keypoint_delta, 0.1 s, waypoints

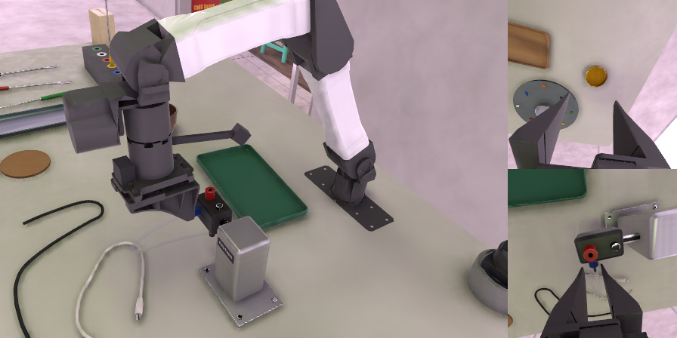R -61 459 513, 6 100 -4, 55 -7 -83, 28. L 286 435 8, 0 100 -2, 58 -2 -81, 75. Camera 553, 6 59 81, 100 -10 0

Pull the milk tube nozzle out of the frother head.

R498506499504500502504500502
